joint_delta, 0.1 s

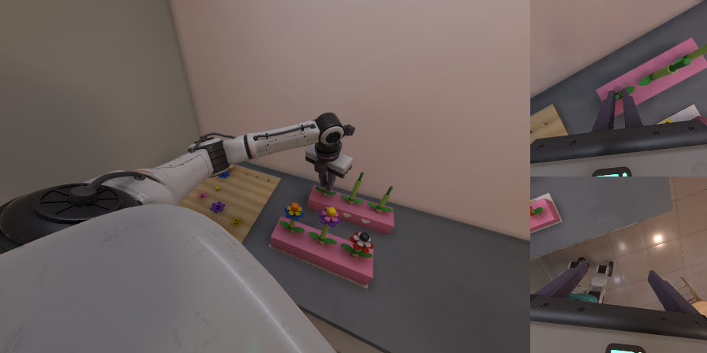R joints -29 130 54 112 128 -92 51, 366 -246 339, 0 0 -100, 0 -100 0, 128. L joints 61 45 -55 87 57 -86 38, 603 310 106, 34 3 -94, 9 -100 0, 16. Torso joints 392. Base. Head 51 40. Camera 124 66 551, 48 60 -64, 78 -63 0

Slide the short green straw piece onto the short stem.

L500500500500500500500513 B500500500
